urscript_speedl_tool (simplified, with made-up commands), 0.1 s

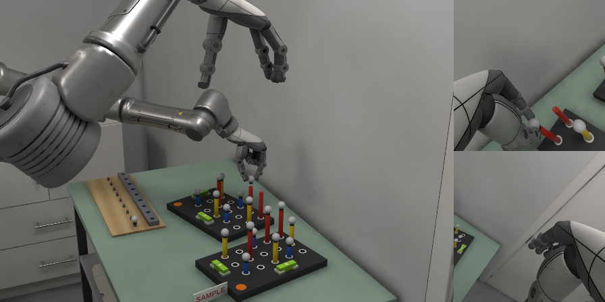R 18 228 940, 0 100 0, 92 0 40, 104, tips 9 -10 133, 25 112 135, 7 113 135, -11 113 131. L 67 657 1535, 0 100 0, -96 0 -28, 5, tips 16 -36 134, 17 -65 135, 7 -49 68, -11 -47 60. Base. Camera 792, 0 36 93, 100 0 0

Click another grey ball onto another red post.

right: speedl(in_tool([0.000, 0.000, 0.000, 0.00, 0.00, 0.00]), a=5)
right: rq_move(0)
right: set_thumb([0.000, 0.000, 0.000])
right: set_index([0.000, 0.000, 0.000])
right: set_middle([0.000, 0.000, 0.000])
right: set_ring([0.000, 0.000, 0.000])
left: speedl(in_tool([0.000, -0.004, 0.026, 0.00, 0.00, 0.00]), a=5)
left: rq_move(255)
left: set_thumb([0.000, 0.000, 0.000])
left: set_index([0.000, 0.000, 0.000])
left: set_middle([0.000, 0.000, 0.000])
left: set_ring([0.000, 0.000, 0.000])
set_base([0.000, 0.000, 0.00])
